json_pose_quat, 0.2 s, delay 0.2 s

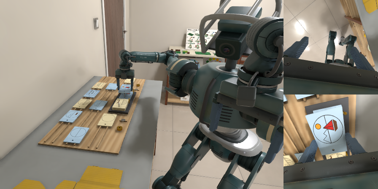R 138 -575 83, 1 1 -100, -73 69 0, 73. L 357 215 309, 0 0 -100, 0 -100 0, 110. Base. Camera 717 336 560, -55 -71 -43, -79 61 2
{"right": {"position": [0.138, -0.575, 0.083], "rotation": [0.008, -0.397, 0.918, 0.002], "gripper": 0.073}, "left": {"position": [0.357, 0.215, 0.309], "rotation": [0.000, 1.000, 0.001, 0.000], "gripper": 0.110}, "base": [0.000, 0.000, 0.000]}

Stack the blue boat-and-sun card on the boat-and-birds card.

{"right": {"position": [0.136, -0.577, 0.075], "rotation": [0.008, -0.396, 0.918, 0.002], "gripper": 0.063}}
